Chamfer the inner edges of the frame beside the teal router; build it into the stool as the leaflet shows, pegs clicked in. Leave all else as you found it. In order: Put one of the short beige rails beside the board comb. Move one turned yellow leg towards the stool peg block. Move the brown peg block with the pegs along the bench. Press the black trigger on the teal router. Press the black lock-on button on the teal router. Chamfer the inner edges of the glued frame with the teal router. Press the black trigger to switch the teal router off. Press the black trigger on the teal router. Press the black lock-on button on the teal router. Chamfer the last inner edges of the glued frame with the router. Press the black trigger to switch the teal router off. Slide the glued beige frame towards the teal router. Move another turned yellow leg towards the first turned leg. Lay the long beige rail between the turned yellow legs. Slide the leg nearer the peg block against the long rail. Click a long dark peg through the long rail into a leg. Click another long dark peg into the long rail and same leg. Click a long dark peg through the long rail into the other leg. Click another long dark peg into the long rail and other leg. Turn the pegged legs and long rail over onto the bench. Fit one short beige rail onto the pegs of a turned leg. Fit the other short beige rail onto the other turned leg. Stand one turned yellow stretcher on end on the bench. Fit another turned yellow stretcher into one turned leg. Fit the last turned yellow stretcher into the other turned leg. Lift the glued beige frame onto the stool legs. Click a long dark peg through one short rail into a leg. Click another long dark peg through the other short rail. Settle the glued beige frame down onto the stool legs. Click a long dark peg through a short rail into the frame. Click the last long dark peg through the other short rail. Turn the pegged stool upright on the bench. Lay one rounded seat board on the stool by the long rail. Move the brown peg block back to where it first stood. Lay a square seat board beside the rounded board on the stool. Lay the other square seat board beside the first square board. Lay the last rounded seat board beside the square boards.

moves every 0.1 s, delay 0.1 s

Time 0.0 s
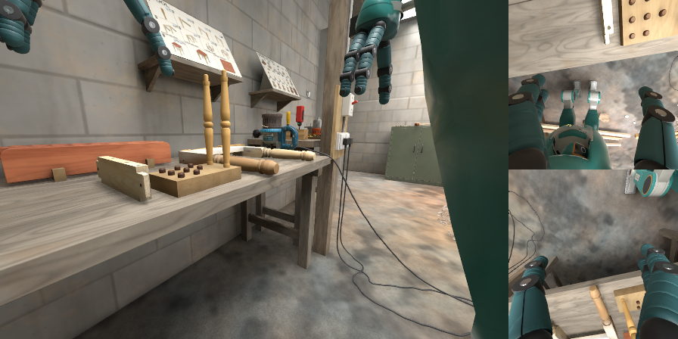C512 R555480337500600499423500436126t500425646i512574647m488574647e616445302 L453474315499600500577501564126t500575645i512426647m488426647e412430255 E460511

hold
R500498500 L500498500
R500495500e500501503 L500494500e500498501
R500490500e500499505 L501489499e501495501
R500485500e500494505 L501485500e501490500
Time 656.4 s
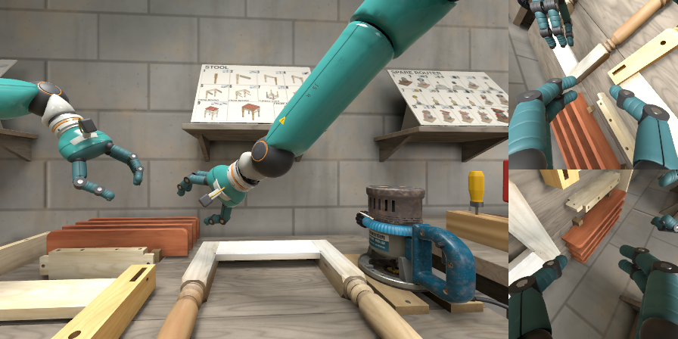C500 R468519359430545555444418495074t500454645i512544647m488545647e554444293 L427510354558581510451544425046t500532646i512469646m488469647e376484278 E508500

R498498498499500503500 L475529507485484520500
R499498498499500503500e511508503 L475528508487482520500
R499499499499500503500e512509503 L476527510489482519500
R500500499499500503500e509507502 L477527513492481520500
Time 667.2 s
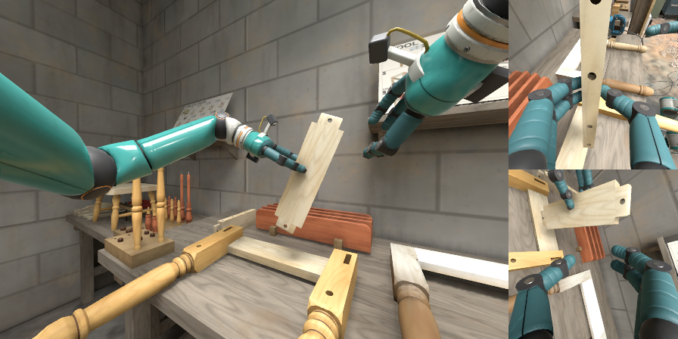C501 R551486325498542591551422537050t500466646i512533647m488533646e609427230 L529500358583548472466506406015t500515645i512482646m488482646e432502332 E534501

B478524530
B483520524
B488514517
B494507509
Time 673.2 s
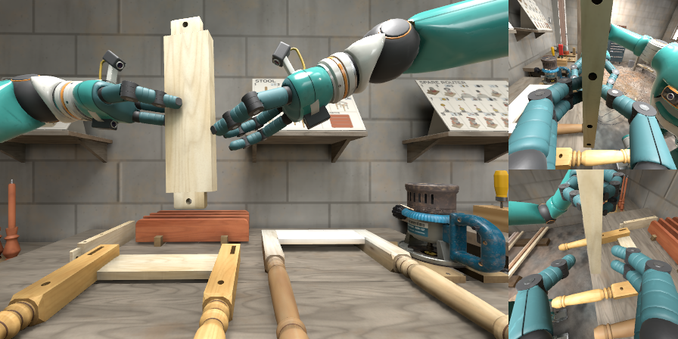C500 R492484318409541510513504599050t500466646i512533647m488533646e616452287 L472475320599509491491496400016t500515645i512483646m488483646e392513269 E493500

R486506502e487495510
R488505502e489494508
R489505502
R490504501 Lt500474487i500524488m500524489
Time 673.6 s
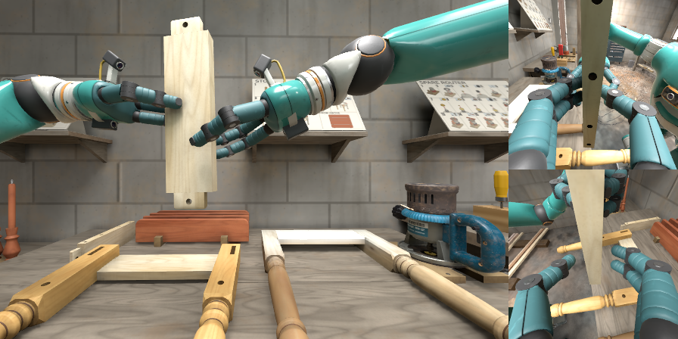C500 R485487319409540510513504599050t500466646i512533647m488533646e610451292 L472475320599508491491496400016t500515645i512483646m488483646e392513269 E493500

R493504501
R497502501
R499500500
hold
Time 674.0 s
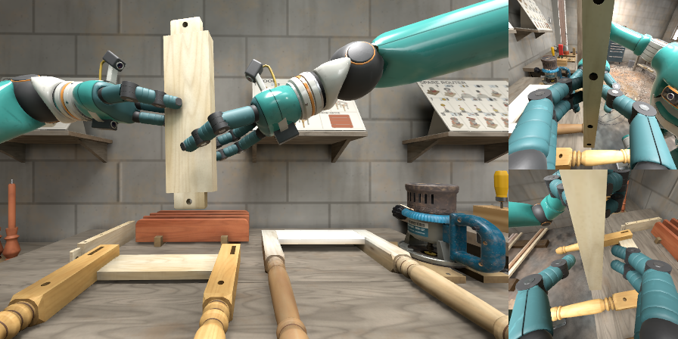C500 R482488319409540510513505599050t500466646i512533647m488533646e606450294 L472475320599508491491496400015t500516645i512483645m488483646e392513269 E493500

hold
Rt500505500i500496500m500496500
Ri500495500m500495500
Rt500506500i500495500
Rt500506500i500495500m500495500
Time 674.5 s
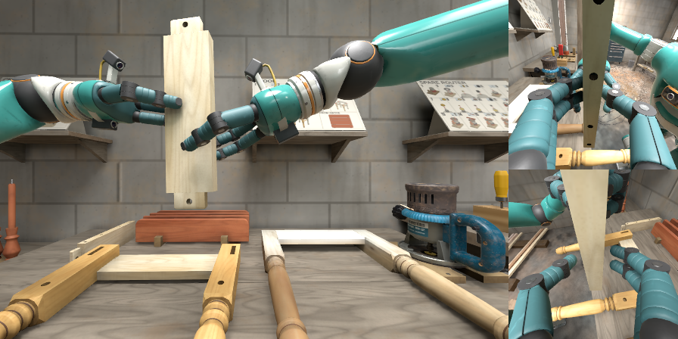C500 R482488319409540510513505599045t500469646i512530647m488530646e606449294 L472475320599508491491496400015t500516645i512483645m488483646e392513269 E493500

Rt500506500i500495500m500495500
Rt500506500i500495500m500495500
Rt500506500i500495500m500495500
Rt500506500i500495500m500495500
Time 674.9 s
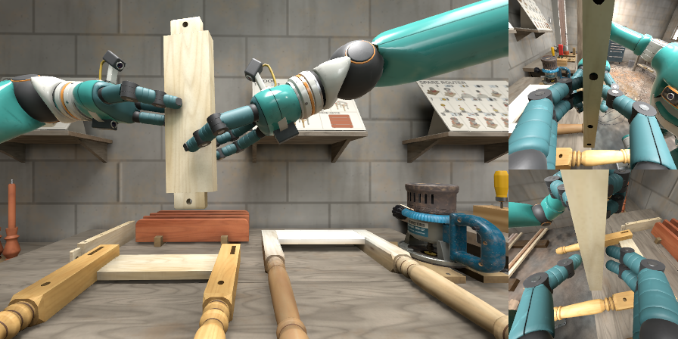C500 R482488319409540510513504599032t500476646i512525647m488525646e606449294 L472475320599508491491496400015t500516645i512483645m488483646e392513269 E493500

Rt500506500i500495500m500495500
Rt500506500i500495500m500496500
Rt500506500i500495500m500496500
Rt500502499i500499500m500500501
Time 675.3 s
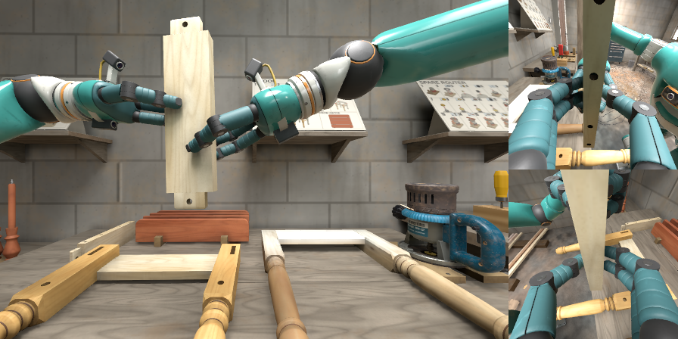C500 R482488319409540510513504599020t500482646i512519647m488520646e606449294 L472475320599508491491496400015t500516645i512483645m488483646e392513269 E493500

Rt500512495i500491497m500492497
Rt500523488i500482493m500483493
Rt500530483i500476489m500476489
Rm500477490
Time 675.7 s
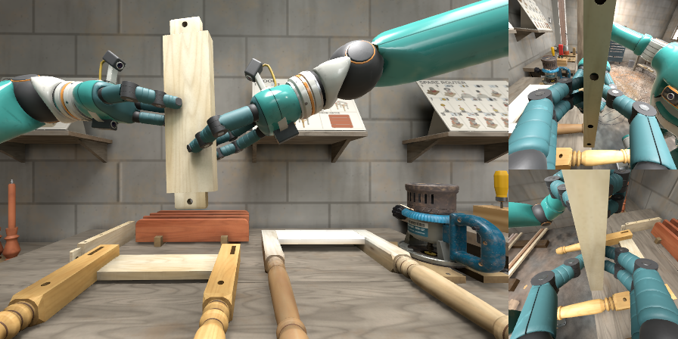C500 R482488319409540510513504599017t500485645i512518647m488519646e606449294 L472475320599508491491496400015t500516645i512483645m488483646e392513269 E493500

Ri500476489 Li500522490m500523490
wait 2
Lt500486495i500512496m500512496
Lt500501500i500501500m500501500
Lt500501500i500499500m500499500
R500500500 Lt500502500i500497500m500497500
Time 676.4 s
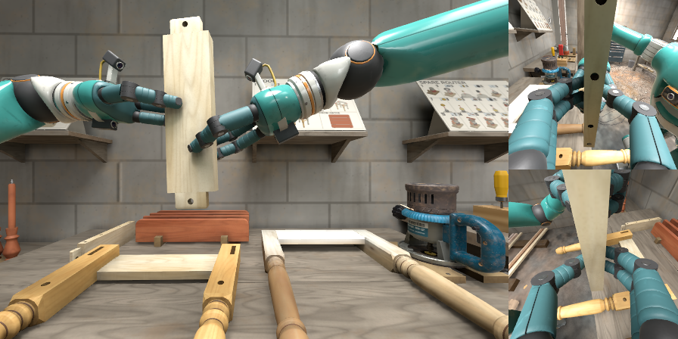C500 R482488319409540510513504599016t500485645i512518646m488518646e606449294 L472475320599508491491496400017t500517646i512483646m488483646e392513269 E493500

Lt500502500i500496500m500496500
Lt500509499i500492500m500492500
Lt500514499i500487500m500488500
Lt500512500i500490501
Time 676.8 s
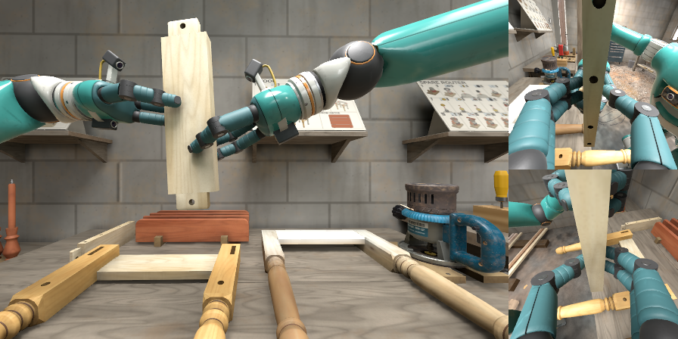C500 R482488319409540510513504599016t500485645i512518646m488518646e606449294 L472475320599508491491496400026t500521646i512478646m488478646e392513269 E493500

hold
hold
Li500499500
hold
hold
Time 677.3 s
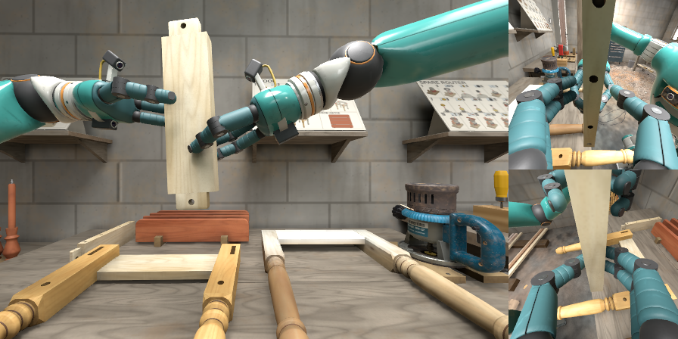C500 R482488319409540510513505599016t500485645i512518646m488518646e606449294 L472475320599508491491496400048t500533646i512468647m488468646e392513269 E493500

hold
L498500500
L496500500
L490499501
L481498502
L475498502
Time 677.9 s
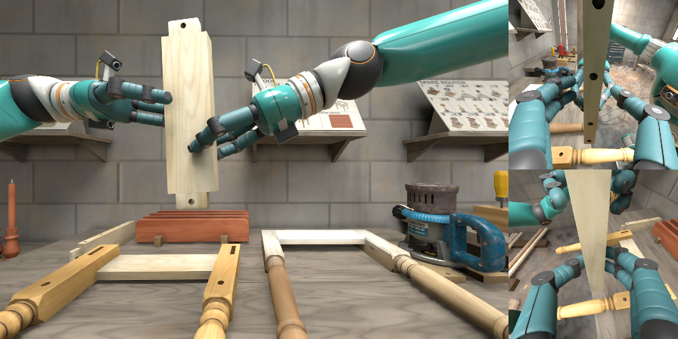C500 R482488319409540510513504599016t500485645i512518646m488518646e606449294 L470475320599508491491496400048t500533646i512468647m488468646e391512268 E493500

L474498502
L477498502
L482498502
L489499501
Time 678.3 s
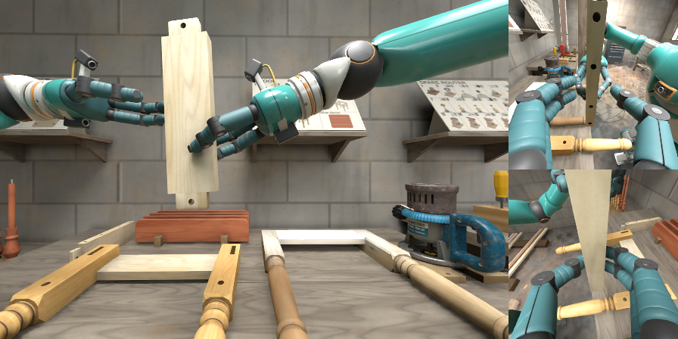C500 R482488319409540510513504599016t500485645i512518646m488518646e606449295 L459474321599508491491496400048t500533646i512468647m488468646e388511266 E493500

L495499500
hold
hold
R502501504507498498500
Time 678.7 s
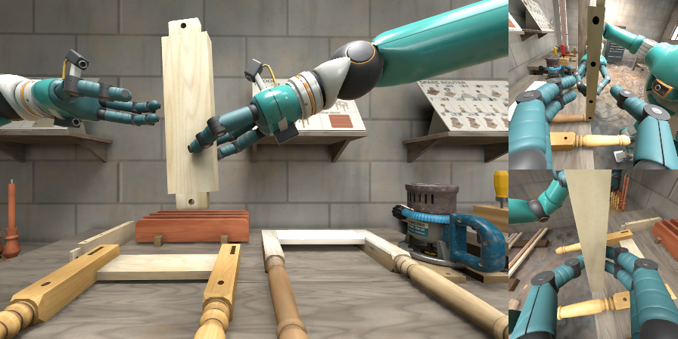C500 R482488319409540510513505599016t500485645i512518646m488518646e606449294 L456474322599508491491496400048t500533646i512468647m488468646e387510266 E493500

R503503508515495496500
R504505511520493495500
R505506513524492494500
R505506515527491493500e498496500
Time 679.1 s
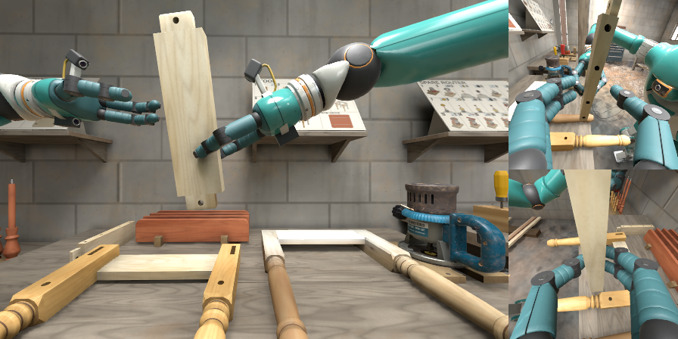C500 R483490322411543513506484599016t500485645i512518646m488518646e606450295 L456474322599508491491496400048t500533646i512468647m488468646e387510266 E493500

R505506515527491492500e498495500
R505506514526491492500
R506507514525490491500
R506507515525490490500t500528485m500476490
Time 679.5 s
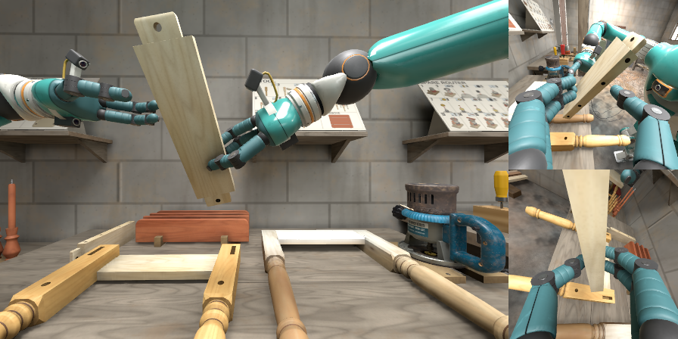C500 R486493329414547520490446584016t500485645i512518646m488518646e606449295 L456474322599508491491496400048t500533646i512468647m488468646e387510266 E493500

R506506515526490490500
R506506514525490490500
R506506514524489489500e497497501
R506507514523489488500e496495501
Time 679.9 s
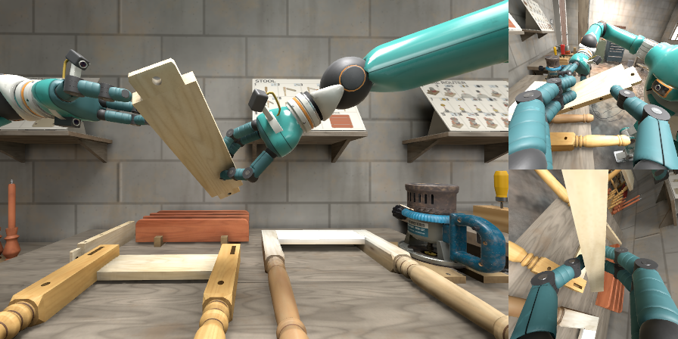C500 R488496335418551527469422554016t500485645i512518646m488518646e605450296 L456474322599508491491496400048t500533646i512468647m488468646e387510266 E493500

R506506514524489488500e496496501
R506506514524489487500
R506506514522489487500
R505506514522489487500
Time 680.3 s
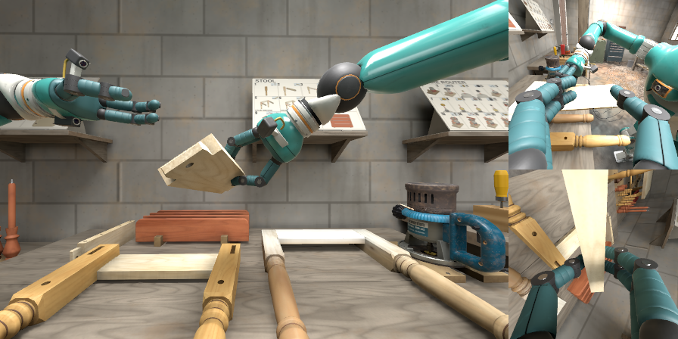C500 R491499342424555534447417515016t500485645i512517646m488518646e603448296 L456473322599508491491496400048t500533646i512468647m488468646e387510266 E493500

R505506513522488486500
R506506513522488485500
R505505513521489485500
R505506514521488484500e492491502
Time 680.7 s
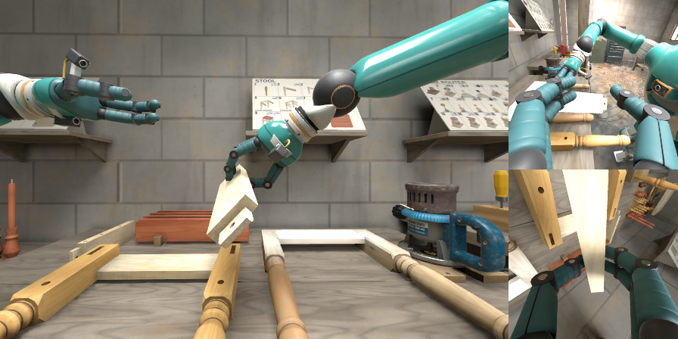C500 R493502348430558541431432477016t500485645i512518646m488518646e601447297 L456473322599508491491496400048t500533646i512468647m488468646e387510266 E493500

R505505514520488484500
R505505513520488483500
R505506512519488483500
R505505512519488482500
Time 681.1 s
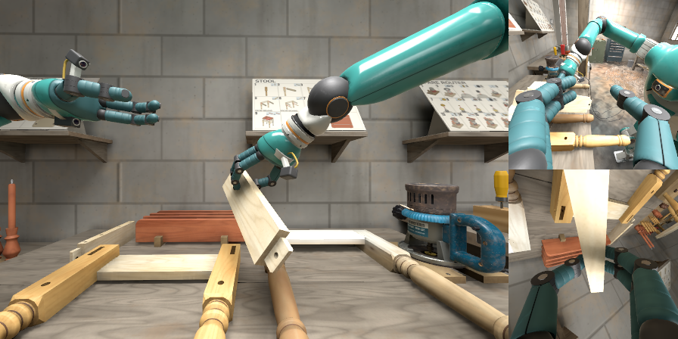C500 R496505354437561548424463446016t500485645i512518646m488518646e598445298 L456474322599508491491496400048t500533646i512468647m488468646e387510266 E493500

R504504512519488482500
R504504513518488481500
R504505512518488480500
R503504512518488480500
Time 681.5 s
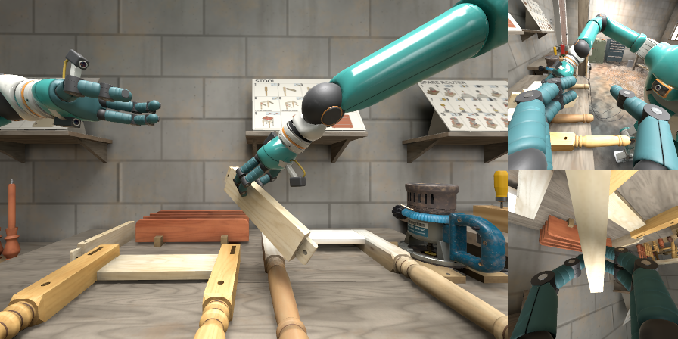C500 R498508360444562555431502428016t500485645i512518646m488518646e593442300 L456474322599508491491496400048t500533646i512468647m488468646e387510266 E493500

R502504511517488480500
R502504511516488479500e482488502
R502504510516489479500e482489502
R501503510516489479500e481490502
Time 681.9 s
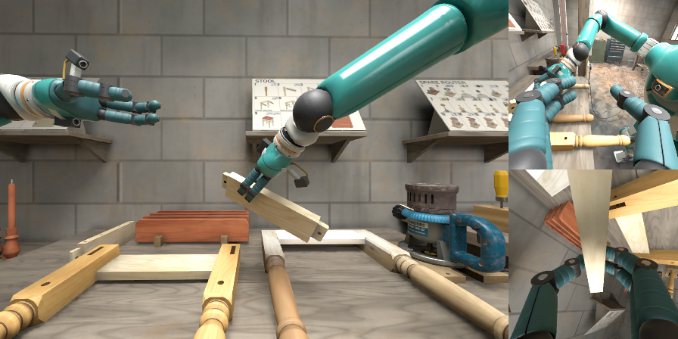C500 R499510365453562562453542422016t500485645i512518646m488518646e587439301 L456474322599508491491496400048t500533646i512468647m488468646e387510266 E493500

R501503510515489478500e480491502
R500503509515489477500
R499504508515489477500e482498504
R498503508514489477500e483500504
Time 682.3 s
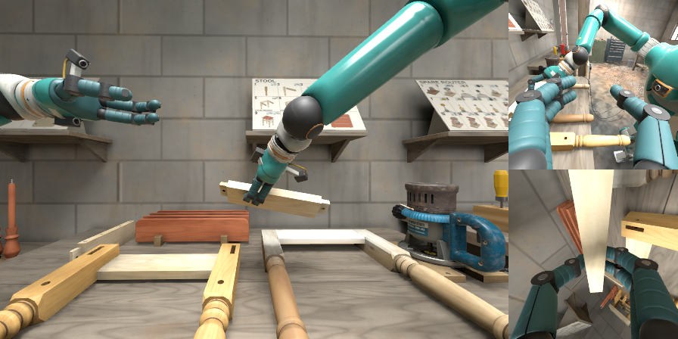C500 R500512370462561570485570431016t500485645i512518646m488518646e578435302 L456473322599508491491496400048t500533646i512468647m488468646e387510266 E493500

R498503507513490476500e484503505
R497503505513490475500e485505505
R496503504513490475500e482505505
R495504503512491475500e480503504
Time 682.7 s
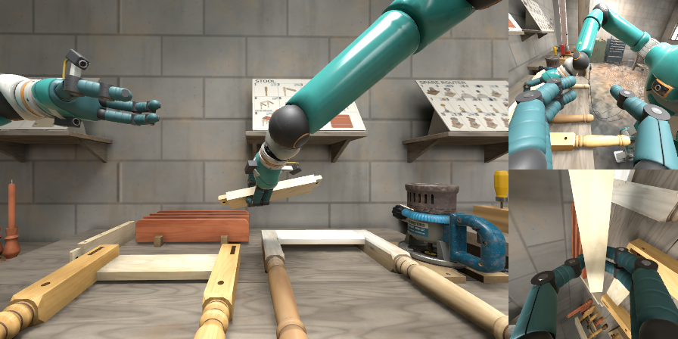C500 R499514373471557577523582448016t500485645i512518646m488518646e571437304 L456473322599508491491496400048t500533646i512468647m488468646e387510266 E493500

R495503503512491475500e480502503
R494504501511491474500e480504503
R494503499511492474500e479505503
R493503498511493474500t500527486i500475489e478507503
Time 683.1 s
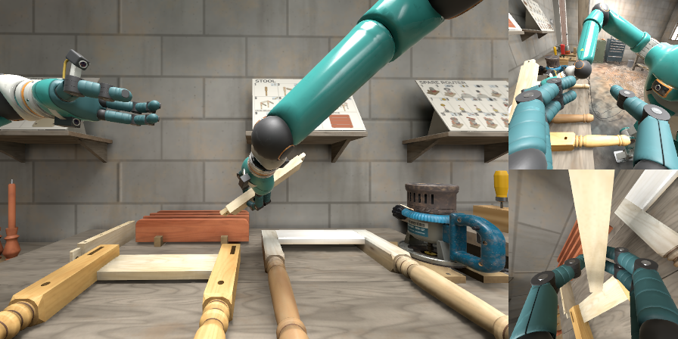C500 R497516374481552583560573468016t500485645i512518646m488518646e563438306 L456474322599508491491496400048t500533646i512468647m488468646e387510266 E493500

R492504496510494474500e476507502
R491505493509494473500e475507501
R491504492509495472500e474507500
R491506489509496473500e474510500
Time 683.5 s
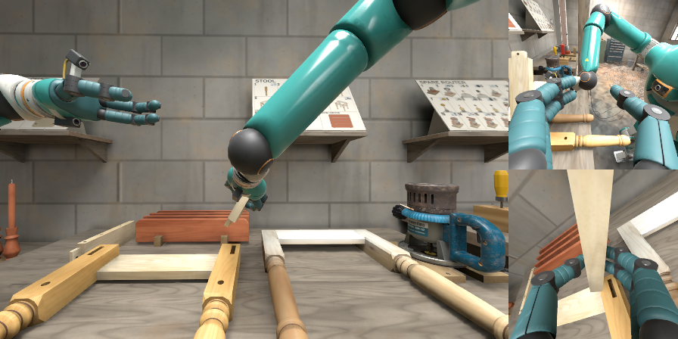C500 R494518373491544589588546486016t500485645i512518646m488518646e552441307 L456473322599508491491496400048t500533646i512468647m488468646e387510266 E493500

R491506487508496473500e473511499
R493505488507497477500e474508497
R495502491505499484500e479504496
R497501495503500491500
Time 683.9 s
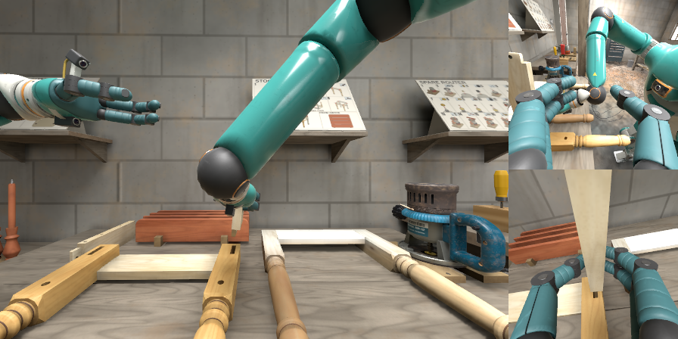C500 R491521368501534594599510495016t500485645i512518646m488518646e541446307 L456473322599508491491496400048t500533646i512468647m488468646e387510266 E493500

R499500498501500497500
hold
hold
hold
hold
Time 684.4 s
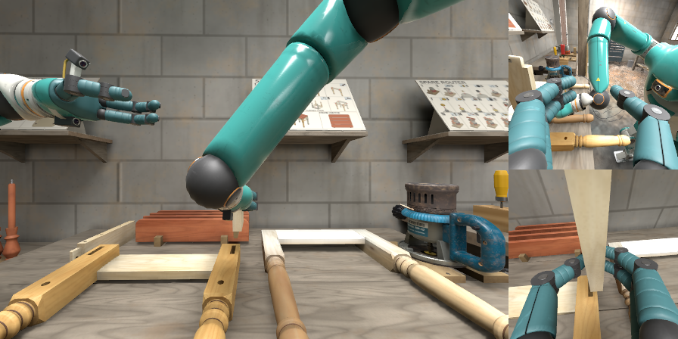C500 R490521366503532595600502496016t500485645i512518646m488518646e537446306 L456473322599508491491496400048t500533646i512468647m488468646e387510266 E493500

hold
R500499500
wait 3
E506500
E520500
E532500
E529500
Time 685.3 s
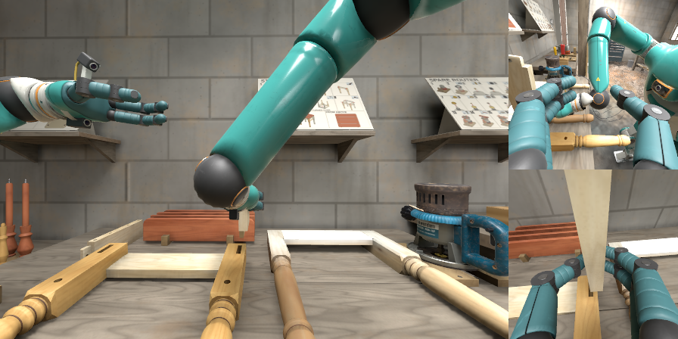C500 R496521367508532594600502491016t500485645i512518646m488518646e541446304 L461473324599508486486496401048t500533646i512468647m488468646e389510271 E496500

hold
hold
hold
hold
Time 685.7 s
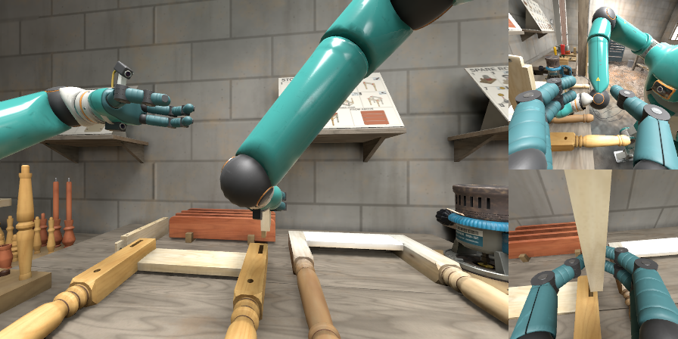C500 R508521367515532593599502483016t500485645i512518646m488518646e547446301 L469473327597508478478496402048t500533646i512468647m488468646e393510280 E501500

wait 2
R499503501
R498506501
R497509501500501500500
R497511501
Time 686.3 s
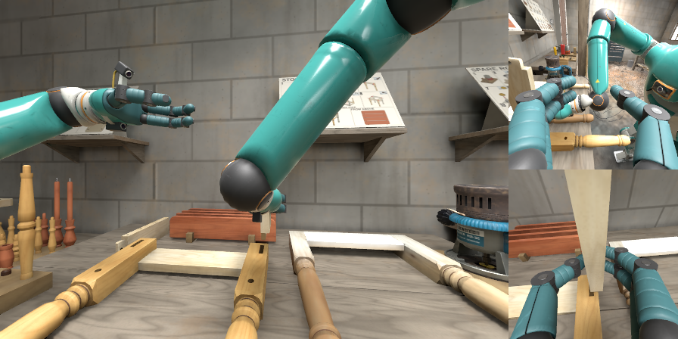C500 R507523367516532593598502483016t500485645i512518646m488518646e547447301 L469473327597508478478496402048t500533646i512468647m488468646e393510280 E501500

R497513501499501500500
R497512501
R497510501
R498507500
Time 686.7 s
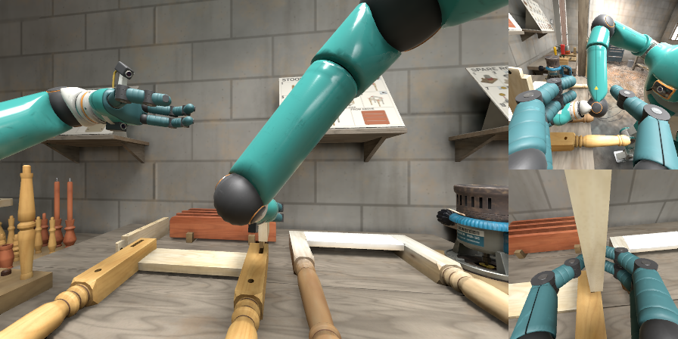C500 R506528368517533593598502481016t500485645i512518646m488518646e544452302 L469473327597508478478496402048t500533646i512468647m488468646e393510280 E501500

R499503500500501500500
hold
hold
R501501500501499501500
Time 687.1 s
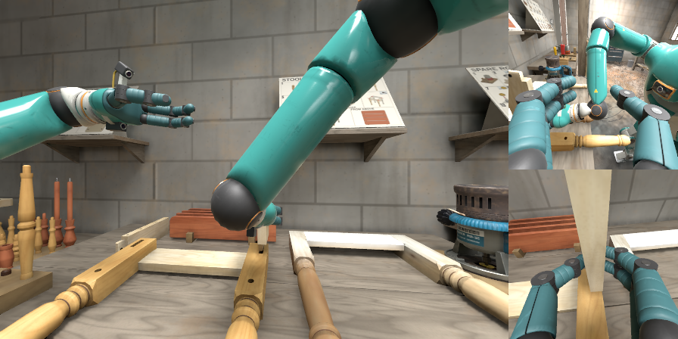C500 R506530368518533593598502480016t500485645i512518646m488518646e543454302 L469473327597508478478496402048t500533646i512468647m488468646e393510280 E501500

R501503500e506506502
R501505500e506509503
R500506500e504511503
R500506500e503508502
